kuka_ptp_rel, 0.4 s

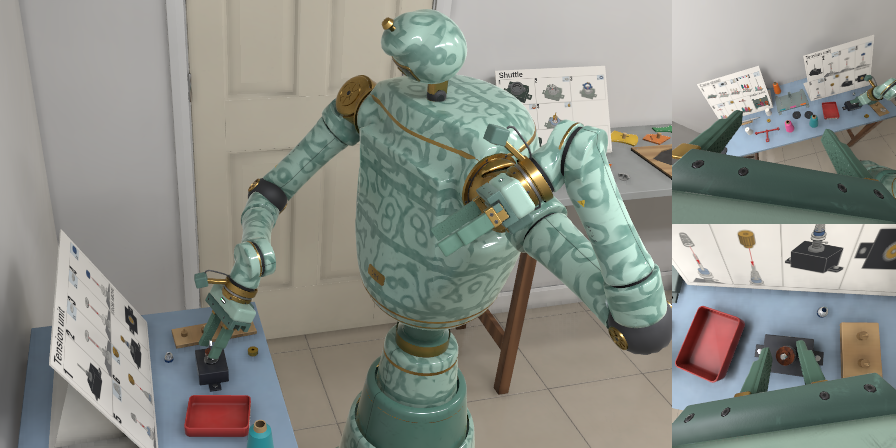R joints 42 21 -64 99 47 -99 -90, 492 -77 67, 50 2 -87, 5 -100 1, 35. L joints 4 75 65 130 -117 119 -48, 321 393 540, 77 -26 -58, -53 -77 -36, 110. Torso joints 403. Base. Camera 923 1074 1075, -46 -73 -50, -86 50 5

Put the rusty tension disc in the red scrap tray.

R: PTP_REL {A1 -0.17, A2 0.38, A3 0.11, A4 0.44, A5 -0.05, A6 0.46, A7 -0.03}
R: GRIP(21.1)
